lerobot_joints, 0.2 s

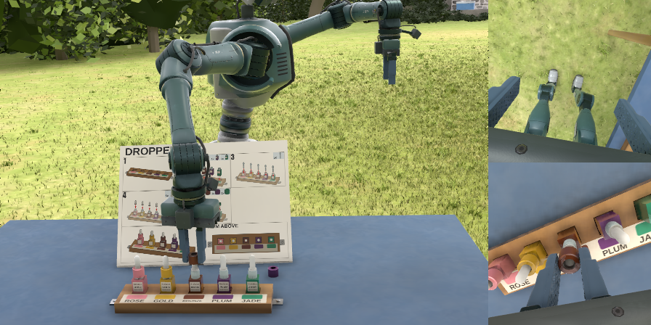R joints 76 121 -127 61 -53 54 -155, -42 -746 100, 0 1 -100, 98 -18 0, 23. L joints 108 23 -94 91 -73 92 -112, 460 62 350, 0 0 -100, 0 -100 0, 110. Torso joints 476. Base. Camera 187 -1943 612, -9 96 -25, 100 8 -4
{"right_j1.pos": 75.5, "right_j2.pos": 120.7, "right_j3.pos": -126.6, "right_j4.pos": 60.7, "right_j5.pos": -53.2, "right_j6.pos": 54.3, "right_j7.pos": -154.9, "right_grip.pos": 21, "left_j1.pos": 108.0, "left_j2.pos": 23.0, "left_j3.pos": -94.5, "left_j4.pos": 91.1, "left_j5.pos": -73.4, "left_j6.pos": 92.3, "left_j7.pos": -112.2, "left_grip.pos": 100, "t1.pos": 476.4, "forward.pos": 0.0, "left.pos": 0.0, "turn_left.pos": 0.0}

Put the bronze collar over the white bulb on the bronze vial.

{"right_j1.pos": 76.7, "right_j2.pos": 120.2, "right_j3.pos": -128.1, "right_j4.pos": 60.1, "right_j5.pos": -53.0, "right_j6.pos": 53.7, "right_j7.pos": -155.1, "right_grip.pos": 12, "left_j1.pos": 108.0, "left_j2.pos": 23.0, "left_j3.pos": -94.5, "left_j4.pos": 91.1, "left_j5.pos": -73.4, "left_j6.pos": 92.3, "left_j7.pos": -112.2, "left_grip.pos": 100, "t1.pos": 476.4, "forward.pos": -0.1, "left.pos": 0.0, "turn_left.pos": 0.0}
